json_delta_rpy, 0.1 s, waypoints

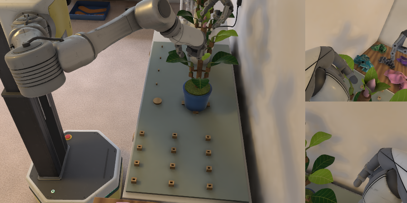R 608 -257 415, 3 34 -94, 100 -9 0, 23, tips 14 24 134, 16 79 136, 7 47 80, -11 43 71. L 689 -53 416, -58 -49 -65, -66 75 2, 31, tips 13 -18 133, 16 -83 135, 7 -47 79, -11 -44 71. Base. Camera 509 -1104 998, -2 73 -68, 100 2 -1

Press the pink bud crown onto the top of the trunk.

{"right": {"position": {"x": 0.0, "y": 0.2, "z": 0.2}, "rotation": {"roll": -0.3, "pitch": -0.1, "yaw": 0.1}, "grip": 0.23, "thumb": {"thumb_x": 0.0, "thumb_y": -0.2, "thumb_z": 0.0}, "index": {"index_x": 0.1, "index_y": -1.0, "index_z": -0.1}, "middle": {"middle_x": -0.2, "middle_y": 0.1, "middle_z": -0.1}, "ring": {"ring_x": 0.0, "ring_y": 0.1, "ring_z": -1.1}}, "left": {"position": {"x": -22.4, "y": 129.6, "z": 60.0}, "rotation": {"roll": 13.5, "pitch": -15.9, "yaw": -1.7}, "thumb": {"thumb_x": 0.4, "thumb_y": 0.2, "thumb_z": 0.1}, "index": {"index_x": 0.2, "index_y": 0.3, "index_z": 0.0}, "middle": {"middle_x": 0.0, "middle_y": 0.0, "middle_z": 0.4}, "ring": {"ring_x": 0.0, "ring_y": 0.0, "ring_z": -0.4}}, "base": {"forward": 0.2, "left": -0.5, "turn_left": 0.0}}
